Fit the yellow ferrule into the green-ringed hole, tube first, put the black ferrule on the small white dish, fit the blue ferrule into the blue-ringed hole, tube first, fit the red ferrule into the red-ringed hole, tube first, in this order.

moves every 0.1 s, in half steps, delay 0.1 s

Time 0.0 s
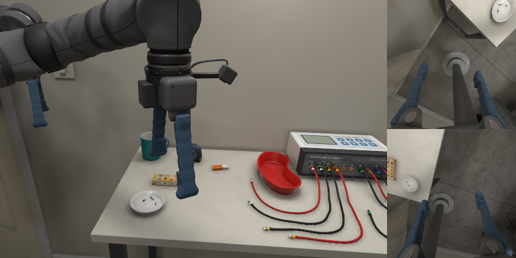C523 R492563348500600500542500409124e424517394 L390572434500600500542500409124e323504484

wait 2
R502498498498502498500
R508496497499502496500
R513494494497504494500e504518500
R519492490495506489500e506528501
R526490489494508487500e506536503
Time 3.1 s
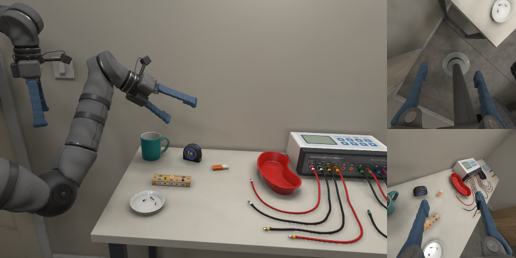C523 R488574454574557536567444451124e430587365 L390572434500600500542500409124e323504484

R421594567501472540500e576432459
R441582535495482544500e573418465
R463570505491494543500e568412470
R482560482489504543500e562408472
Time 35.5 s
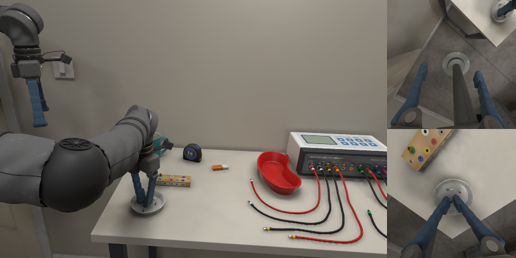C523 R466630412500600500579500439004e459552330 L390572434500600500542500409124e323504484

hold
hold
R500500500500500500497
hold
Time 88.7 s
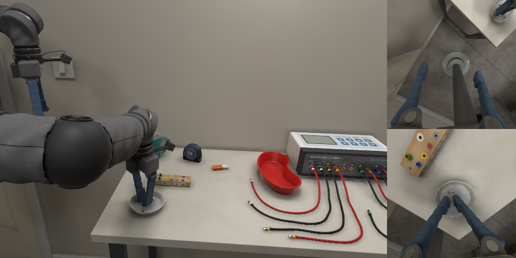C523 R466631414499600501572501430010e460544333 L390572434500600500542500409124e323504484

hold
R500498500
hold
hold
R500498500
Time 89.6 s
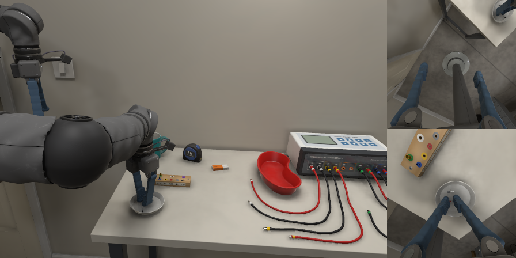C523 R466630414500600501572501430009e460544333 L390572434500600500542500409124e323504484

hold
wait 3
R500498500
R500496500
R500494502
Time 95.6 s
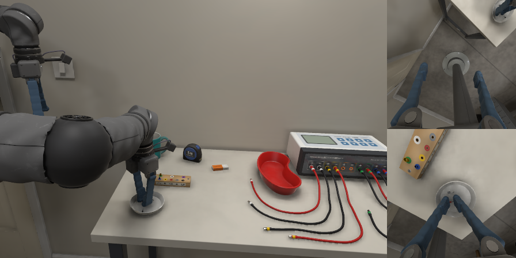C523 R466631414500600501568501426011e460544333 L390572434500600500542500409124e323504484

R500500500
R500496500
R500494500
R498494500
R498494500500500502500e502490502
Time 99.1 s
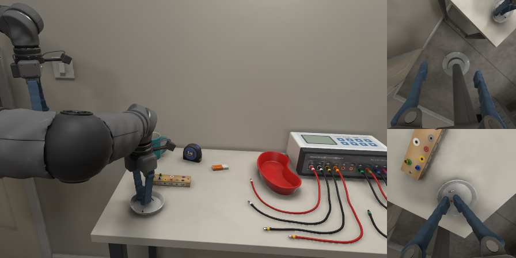C523 R465630415500600501564501423010e460543334 L390572434500600500542500409124e323504484

hold
hold
R500502500
hold
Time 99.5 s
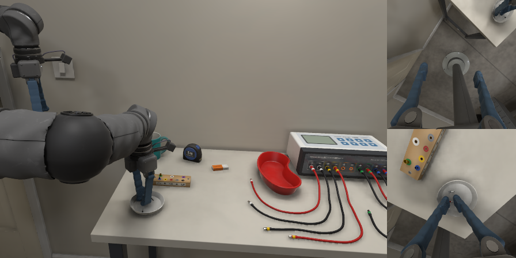C523 R465631415500600501564501423010e460543334 L390572434500600500542500409124e323504484

hold
R500500498
hold
R502500498
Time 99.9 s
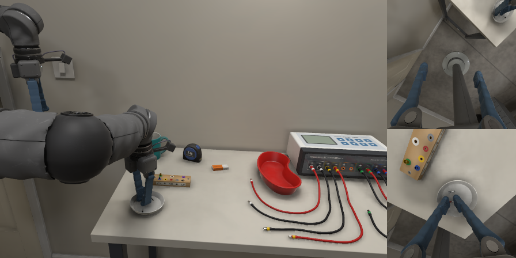C523 R465631415500600501564501423010e460543334 L390572434500600500542500409124e323504484

hold
hold
hold
hold
hold
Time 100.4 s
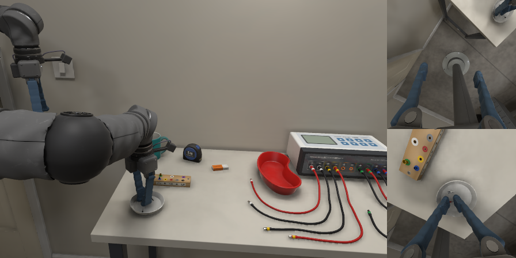C523 R466631415500600501564501423010e460543334 L390572434500600500542500409124e323504484

R500498500
R498496500
R498494502
hold
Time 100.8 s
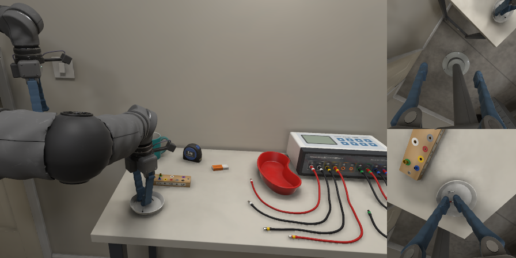C523 R465630415500600501564501423010e460543334 L390572434500600500542500409124e323504484

R498498504
R498500504
R497500506
R498500504
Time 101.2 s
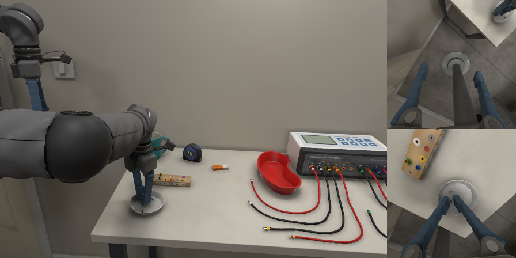C523 R465630415500600501564501423010e460543334 L390572434500600500542500409124e323504484

R498502502
hold
hold
R500502500
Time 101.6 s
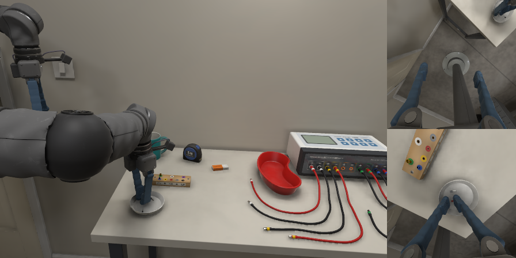C523 R465630416500600501564501423010e460543335 L390572434500600500542500409124e323504484

hold
R500502500
R500502500
hold
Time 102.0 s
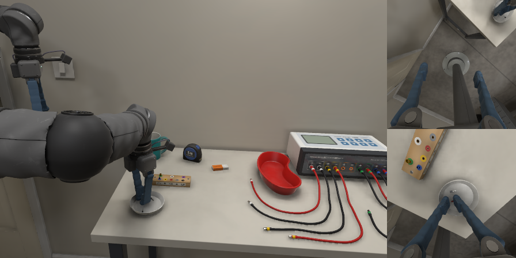C523 R465630416500600501564501423010e460543335 L390572434500600500542500409124e323504484

hold
hold
R500502498
hold
hold
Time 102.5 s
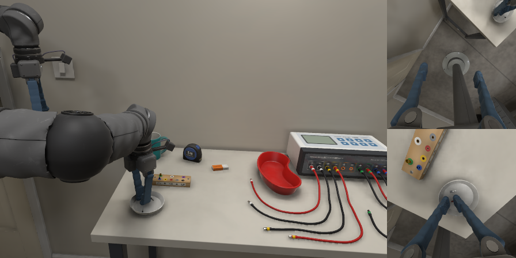C523 R465631415500600501564501423010e460543334 L390572434500600500542500409124e323504484

hold
hold
hold
hold
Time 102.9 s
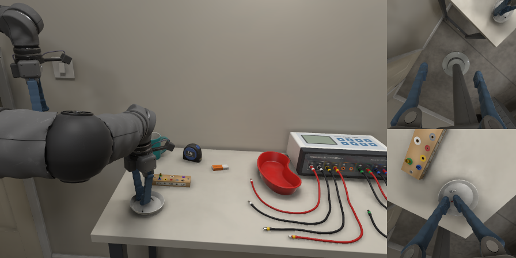C523 R465631415500600501564501423010e460543334 L390572434500600500542500409124e323504484

R502502500
hold
hold
hold
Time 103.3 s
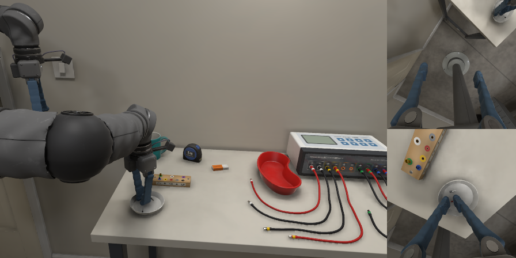C523 R465631415500600501564501423010e460543334 L390572434500600500542500409124e323504484

hold
hold
hold
hold
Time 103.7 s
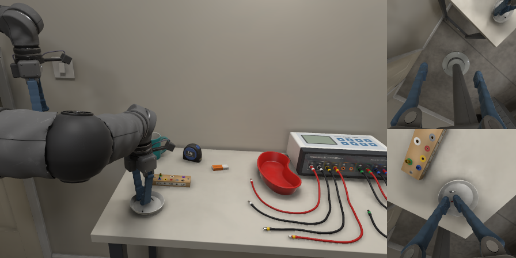C523 R465631415500600501564501423010e460543334 L390572434500600500542500409124e323504484

hold
R500500498
hold
hold
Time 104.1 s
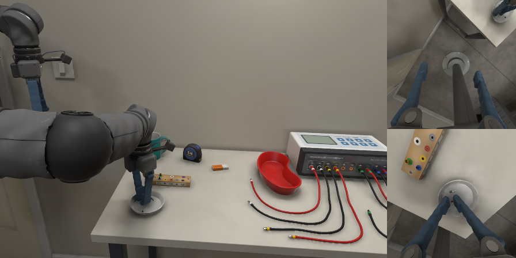C523 R465631415500600501564501423010e460543334 L390572434500600500542500409124e323504484

hold
hold
hold
hold
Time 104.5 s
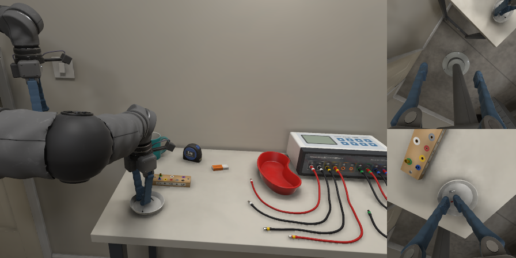C523 R465631415500600501564501423010e460543334 L390572434500600500542500409124e323504484

hold
R500502500
hold
hold
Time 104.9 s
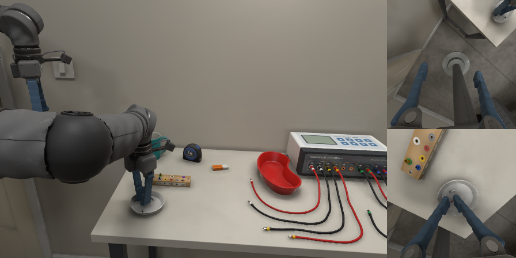C523 R465631415500600501564501423010e460543334 L390572434500600500542500409124e323504484

hold
hold
hold
hold
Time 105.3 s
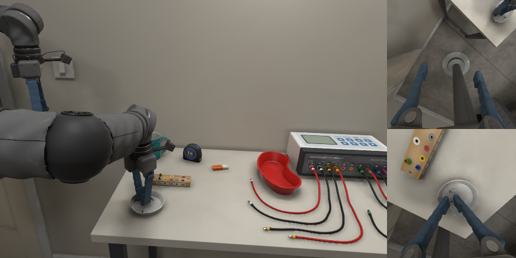C523 R465631415500600501564501423010e460543334 L390572434500600500542500409124e323504484

hold
hold
R502502500
R502502498
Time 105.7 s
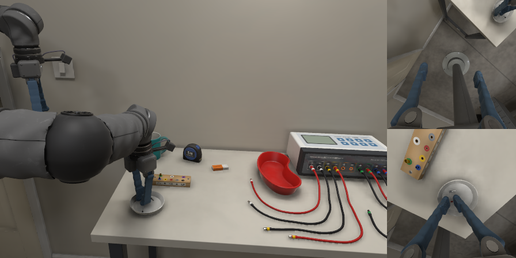C523 R465631415500600501564501423010e460543334 L390572434500600500542500409124e323504484

hold
hold
hold
hold
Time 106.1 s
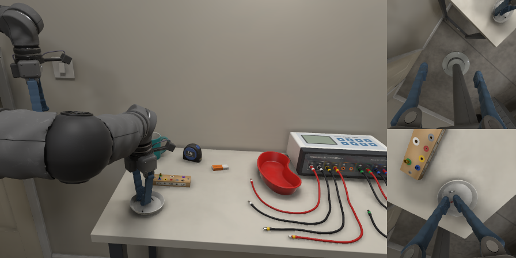C523 R465631415500600501564501423010e460543334 L390572434500600500542500409124e323504484

hold
hold
hold
hold
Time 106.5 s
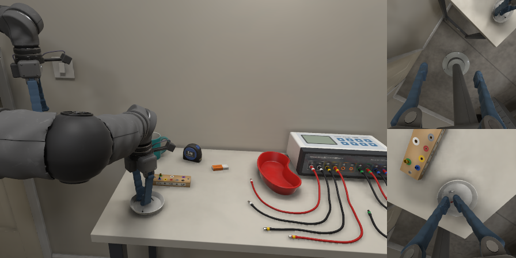C523 R465631415500600501564501423010e460543334 L390572434500600500542500409124e323504484

hold
hold
hold
R502502498
hold
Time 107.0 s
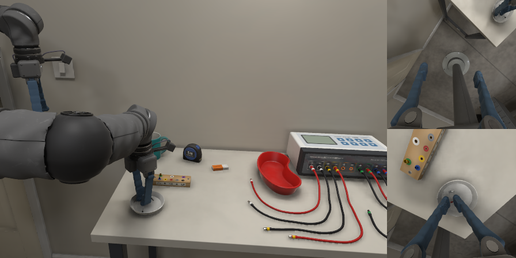C523 R465631415500600501564501423010e460543334 L390572434500600500542500409124e323504484

hold
hold
hold
hold
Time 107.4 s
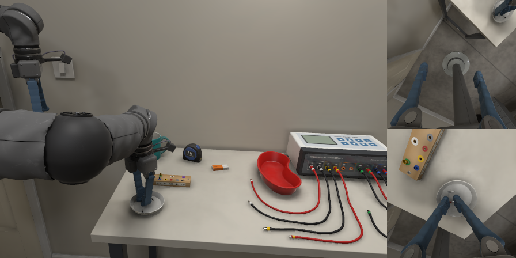C523 R465631415500600501564501423011e460543334 L390572434500600500542500409124e323504484

R500498500500500500503
hold
hold
R500498500
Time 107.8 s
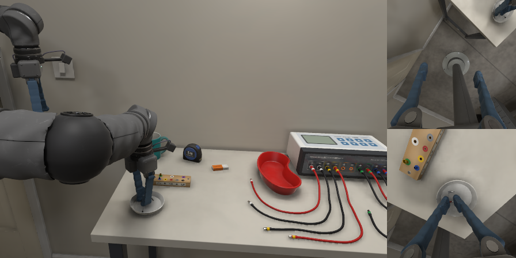C523 R465631415500600501564501423013e460543334 L390572434500600500542500409124e323504484

hold
R500494500500504500500
R500490500500510500500
R500490500500532500500
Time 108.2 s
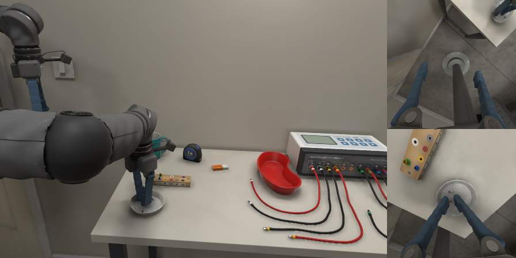C523 R465630415500600501562501422014e460543334 L390572434500600500542500409124e323504484

R500494500500556502500
R498498498500576502500
R498500498498586502500
R498500498498590500500
